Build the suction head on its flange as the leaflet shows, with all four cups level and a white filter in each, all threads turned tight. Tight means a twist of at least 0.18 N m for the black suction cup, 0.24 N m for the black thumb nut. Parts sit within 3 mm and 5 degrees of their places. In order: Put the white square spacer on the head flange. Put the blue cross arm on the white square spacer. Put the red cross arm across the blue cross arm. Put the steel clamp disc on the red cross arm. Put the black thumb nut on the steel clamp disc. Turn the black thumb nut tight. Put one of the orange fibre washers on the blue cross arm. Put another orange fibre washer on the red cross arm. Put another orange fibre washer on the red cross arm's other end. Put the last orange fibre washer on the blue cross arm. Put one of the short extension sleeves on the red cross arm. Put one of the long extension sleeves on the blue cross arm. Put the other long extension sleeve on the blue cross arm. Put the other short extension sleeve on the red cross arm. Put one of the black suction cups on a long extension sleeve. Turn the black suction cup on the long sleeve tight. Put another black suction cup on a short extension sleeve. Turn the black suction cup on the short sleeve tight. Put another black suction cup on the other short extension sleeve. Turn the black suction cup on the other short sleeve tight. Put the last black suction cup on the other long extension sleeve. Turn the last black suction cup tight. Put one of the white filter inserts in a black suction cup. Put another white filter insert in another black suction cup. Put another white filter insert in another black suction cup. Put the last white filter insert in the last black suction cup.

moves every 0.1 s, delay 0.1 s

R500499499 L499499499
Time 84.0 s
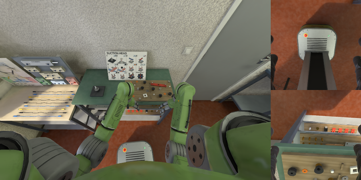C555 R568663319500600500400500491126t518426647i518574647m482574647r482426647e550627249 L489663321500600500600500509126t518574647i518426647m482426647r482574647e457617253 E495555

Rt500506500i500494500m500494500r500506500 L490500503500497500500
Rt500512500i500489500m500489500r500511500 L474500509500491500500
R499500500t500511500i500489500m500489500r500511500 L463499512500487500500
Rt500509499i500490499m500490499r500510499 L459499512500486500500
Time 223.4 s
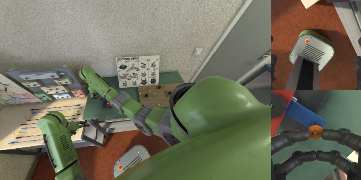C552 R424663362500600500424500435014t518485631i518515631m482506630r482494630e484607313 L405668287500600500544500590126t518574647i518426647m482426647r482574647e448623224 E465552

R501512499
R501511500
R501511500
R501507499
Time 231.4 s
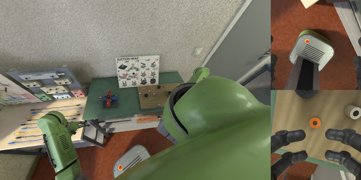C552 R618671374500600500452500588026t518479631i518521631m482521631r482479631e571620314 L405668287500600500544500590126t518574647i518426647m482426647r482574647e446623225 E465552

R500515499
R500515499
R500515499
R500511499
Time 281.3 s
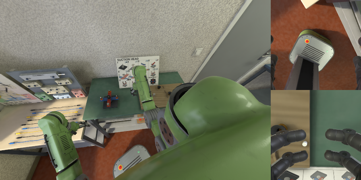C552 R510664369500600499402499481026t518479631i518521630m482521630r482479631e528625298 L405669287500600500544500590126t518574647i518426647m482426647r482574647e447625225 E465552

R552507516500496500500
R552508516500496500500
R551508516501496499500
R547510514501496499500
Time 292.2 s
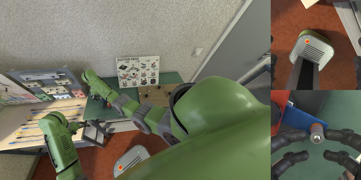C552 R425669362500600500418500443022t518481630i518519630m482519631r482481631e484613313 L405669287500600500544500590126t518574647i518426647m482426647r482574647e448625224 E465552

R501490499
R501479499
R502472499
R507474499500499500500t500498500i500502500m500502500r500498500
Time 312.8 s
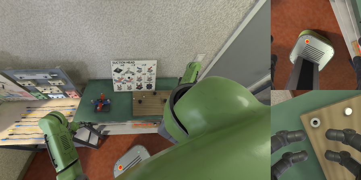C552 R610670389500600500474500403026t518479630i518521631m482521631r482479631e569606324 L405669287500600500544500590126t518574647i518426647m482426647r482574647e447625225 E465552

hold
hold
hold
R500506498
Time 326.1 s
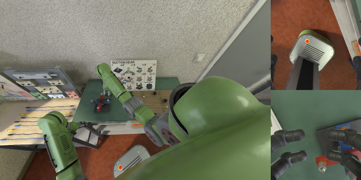C552 R452658365499600500478500402029t519478631i518523631m482523631r482477631e500613310 L405669287500600500544500590126t518574647i518426647m482426647r482574647e447625224 E465552

R556509491500491499500
R556509491500491498500
R556509491499491498500
R556509491499491499500
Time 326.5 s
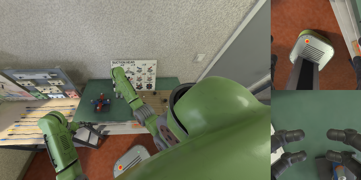C552 R475662362499600501490501401029t519478631i518523631m482523631r482477631e515619300 L405669287500600500544500590126t518574647i518426647m482426647r482574647e447625225 E465552

R556509491499491499500
R556509491499492499500
R555511491500492499500
R551513492500492499500
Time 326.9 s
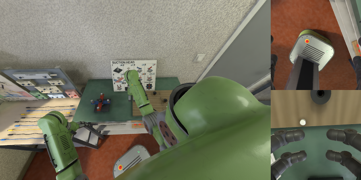C552 R498665359499600500502500400029t519478631i518523631m482523631r482477631e526622291 L405669287500600500544500590126t518574647i518426647m482426647r482574647e447625225 E465552

R540514494500493498500
R526513496
R513509497500498499500
hold
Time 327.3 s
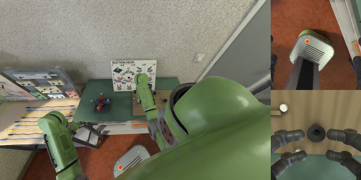C552 R512670357500600500510500400029t519478631i518523631m482523631r482477631e531624284 L405669287500600500544500590126t518574647i518426647m482426647r482574647e447625225 E465552

hold
hold
hold
hold
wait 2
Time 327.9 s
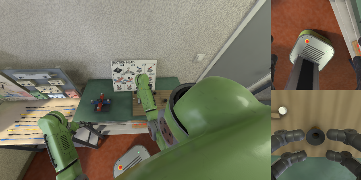C552 R513671357500600500511500401029t519478631i518523631m482523631r482477631e532624284 L405669287500600500544500590126t518574647i518426647m482426647r482574647e447625225 E465552

R499507500
R499513500
R500515499
R500512499
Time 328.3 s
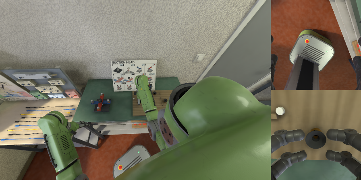C552 R512675357500600500510500401029t519478631i518523631m482523631r482477631e532625284 L405669287500600500544500590126t518574647i518426647m482426647r482574647e447625225 E465552

R500509499
R500506500
hold
hold
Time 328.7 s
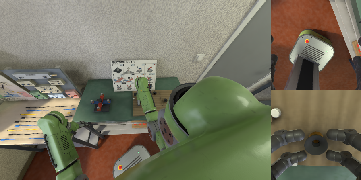C552 R512678357500600500511500401029t519478631i518523631m482523631r482477631e532627283 L405669287500600500544500590126t518574647i518426647m482426647r482574647e447625225 E465552

R501499499500500500500
Rt500506500i500495500m500495500r500505500
hold
Ri500495500m500495500r500505500
Rt500502500i500495500m500495500r500505500
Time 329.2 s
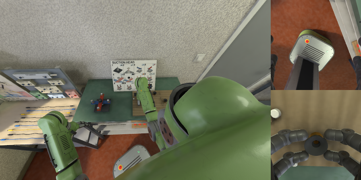C552 R512678357500600500511500401020t519483631i518519631m482519631r482481631e532627283 L405669287500600500544500590126t518574647i518426647m482426647r482574647e447625225 E465552

R500500499t500502500i500495500m500495500r500505500
Rt500502500i500495500m500495500r500505500
Rt500503500i500498500m500500499r500500499
Rt500500499i500498499m500497498r500503498
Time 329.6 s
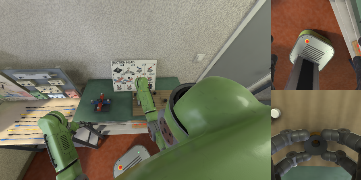C552 R512679357500600500511500401014t519485631i518514631m482515631r482485631e532628283 L405669287500600500544500590126t518574647i518426647m482426647r482574647e447625225 E465552

Rt500502498i500495497m500494497r500506497
Ri500494497
hold
Ri500496498
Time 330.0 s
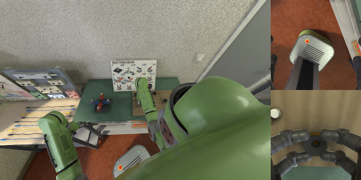C552 R512679357500600500511500401012t519485630i518513630m482513630r482486630e532628283 L405669287500600500544500590126t518574647i518426647m482426647r482574647e447625225 E465552

hold
hold
R498490499500499500500i500496498
R494481499500497500500
R481475498500490500500t500502498r500506497
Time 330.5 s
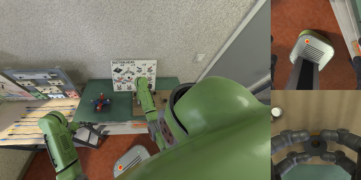C552 R512676357500600500512500401012t519485630i518513630m482513630r482486630e532627283 L405669287500600500544500590126t518574647i518426647m482426647r482574647e447625225 E465552

R468474497500483500500i500495497
R456475496500477500500
R450479496500474500500m500495498
R448483496499473501500i500496498
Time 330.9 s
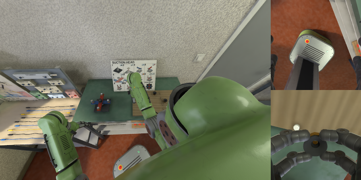C552 R497666356501600500537500407012t519485629i518513629m482513630r482486630e528622287 L405669287500600500544500590126t518574647i518426647m482426647r482574647e447625225 E465552

R447485496499472501500
R448487496500472501500
R447487496500472501500
R447488496500472501500
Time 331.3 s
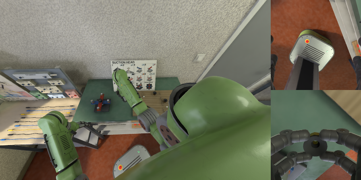C552 R476661355501600500570499429012t519485629i518513629m482513630r482486630e520616293 L405669287500600500544500590126t518574647i518426647m482426647r482574647e447625225 E465552

R446488496500472501500
R446490496500472501500
R447491497501472501500
R447492497501472502500
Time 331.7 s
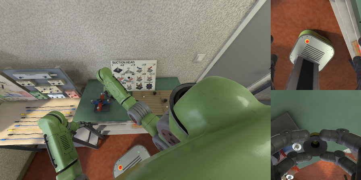C552 R453657353502600499593498462012t519485629i518513629m482513630r482486630e507610299 L405669287500600500544500590126t518574647i518426647m482426647r482574647e447625225 E465552

R447493497500472502500
R446494496500471502500
R446495496500471501500
R447498497501472501500e461474511
